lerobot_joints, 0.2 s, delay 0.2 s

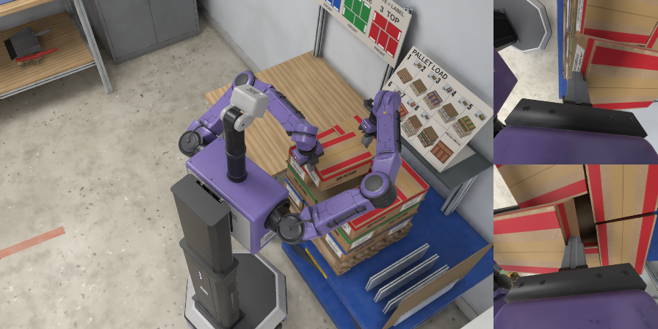R joints 129 34 63 77 87 127 -78, 516 -194 389, -21 8 -97, 92 -33 -23, 0. L joints 117 1 103 102 68 118 135, 302 -118 388, 21 -7 -98, 92 -33 22, 0. Torso joints 683. Base. Camera -531 -658 1705, 41 43 -80, 71 -71 -2
{"right_j1.pos": 129.0, "right_j2.pos": 34.0, "right_j3.pos": 63.2, "right_j4.pos": 76.5, "right_j5.pos": 87.2, "right_j6.pos": 127.2, "right_j7.pos": -77.7, "right_grip.pos": 0, "left_j1.pos": 117.5, "left_j2.pos": 1.1, "left_j3.pos": 103.3, "left_j4.pos": 101.9, "left_j5.pos": 67.6, "left_j6.pos": 117.8, "left_j7.pos": 134.9, "left_grip.pos": 0, "t1.pos": 683.4, "forward.pos": 0.0, "left.pos": 0.0, "turn_left.pos": 0.0}

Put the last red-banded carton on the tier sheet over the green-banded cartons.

{"right_j1.pos": 129.1, "right_j2.pos": 34.3, "right_j3.pos": 62.1, "right_j4.pos": 77.6, "right_j5.pos": 86.8, "right_j6.pos": 128.1, "right_j7.pos": -83.1, "right_grip.pos": 0, "left_j1.pos": 117.9, "left_j2.pos": -4.2, "left_j3.pos": 102.4, "left_j4.pos": 97.6, "left_j5.pos": 65.4, "left_j6.pos": 117.5, "left_j7.pos": 140.5, "left_grip.pos": 1, "t1.pos": 683.6, "forward.pos": -0.1, "left.pos": 0.0, "turn_left.pos": 0.0}
